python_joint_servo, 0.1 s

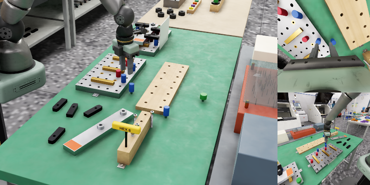R joints 48 26 -14 113 14 40 -62, 287 -401 913, 7 -1 -100, -17 -99 0, 35. Torso joints 500. Base. Camera -694 -1235 1547, 68 53 -50, 63 -78 3
arm.servo_j([0.845, 0.445, -0.241, 1.977, 0.246, 0.704, -1.074])
arm.gripper.move(0.035)
torso.move(0.500)
base.move(0.000, 0.000, 0.000)

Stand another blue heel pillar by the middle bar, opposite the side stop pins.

arm.servo_j([0.870, 0.524, -0.271, 1.858, 0.201, 0.782, -1.077])
arm.gripper.move(0.044)
